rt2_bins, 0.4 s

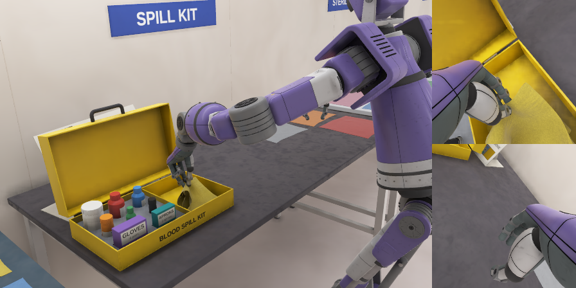R 378 -219 173, 1 0 -100, 82 57 1, 44, tips 15 17 124, 24 76 125, 6 76 125, -10 40 66. L 478 398 82, -26 0 -97, -97 1 26, 0, tips 15 -44 122, 23 -57 125, 5 -55 124, -10 -43 56. Base. Camera -406 1194 649, 64 -68 -35, -74 -68 -4

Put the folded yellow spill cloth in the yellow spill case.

0 128 128 128 128 128 128 139 128 128 128 128 128 128 128 128 128 128 128 128 145 128 110 130 141 128 255 128 128 128 128 128 128 128 128 128 128 128 128 128 128 128
